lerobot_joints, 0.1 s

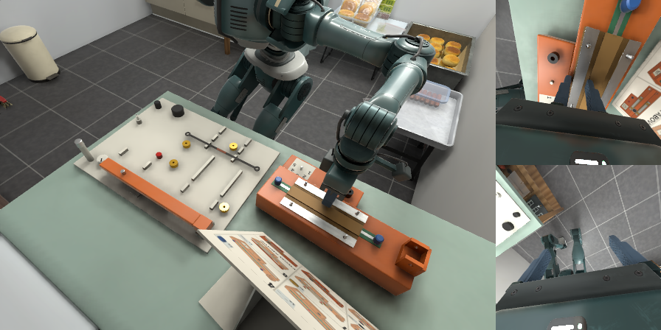R joints 147 49 -116 110 -50 97 -125, 357 -214 268, 0 0 -100, 0 -100 0, 110. L joints 84 99 -78 87 -89 96 -87, 310 620 78, 1 -1 -100, 97 26 0, 27. Torso joints 253. Base. Camera 649 726 561, -41 -46 -79, -77 64 2
{"right_j1.pos": 147.0, "right_j2.pos": 48.5, "right_j3.pos": -115.6, "right_j4.pos": 110.0, "right_j5.pos": -50.2, "right_j6.pos": 97.0, "right_j7.pos": -124.6, "right_grip.pos": 100, "left_j1.pos": 83.6, "left_j2.pos": 99.0, "left_j3.pos": -77.8, "left_j4.pos": 86.6, "left_j5.pos": -88.8, "left_j6.pos": 95.6, "left_j7.pos": -87.2, "left_grip.pos": 25, "t1.pos": 252.8, "forward.pos": 0.0, "left.pos": 0.0, "turn_left.pos": 0.0}

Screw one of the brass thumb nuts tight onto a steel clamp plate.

{"right_j1.pos": 147.0, "right_j2.pos": 48.5, "right_j3.pos": -115.6, "right_j4.pos": 110.0, "right_j5.pos": -50.2, "right_j6.pos": 97.0, "right_j7.pos": -124.6, "right_grip.pos": 100, "left_j1.pos": 84.2, "left_j2.pos": 97.8, "left_j3.pos": -75.7, "left_j4.pos": 86.5, "left_j5.pos": -89.2, "left_j6.pos": 98.2, "left_j7.pos": -81.3, "left_grip.pos": 25, "t1.pos": 252.8, "forward.pos": 0.2, "left.pos": -0.1, "turn_left.pos": 0.0}
